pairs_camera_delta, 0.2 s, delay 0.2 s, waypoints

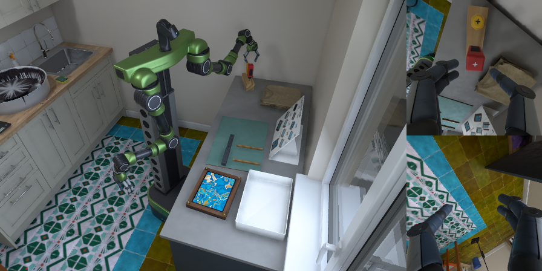R -475 339 1804, 21 89 41, 74 13 -66, 84, tips 0 -51 146, 12 50 147, -12 50 147. L 395 -623 2420, 3 75 66, 99 -10 6, 55, tips 0 37 146, 12 -36 146, -12 -36 147. Base. Camera 1443, -3 -74 -67

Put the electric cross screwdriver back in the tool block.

R: position x=+0 y=+1 z=+0 rotation rx=+0.2 ry=-0.3 rz=-0.2 grip=+1 thumb thumb_x=+0 thumb_y=+0 thumb_z=+0 index index_x=+0 index_y=+0 index_z=+0 middle middle_x=+0 middle_y=+0 middle_z=+0 | L: position x=-1 y=-32 z=-30 rotation rx=+0.4 ry=-0.1 rz=+0.2 grip=+1 thumb thumb_x=+0 thumb_y=+0 thumb_z=+0 index index_x=+0 index_y=+0 index_z=+0 middle middle_x=+0 middle_y=+0 middle_z=+0
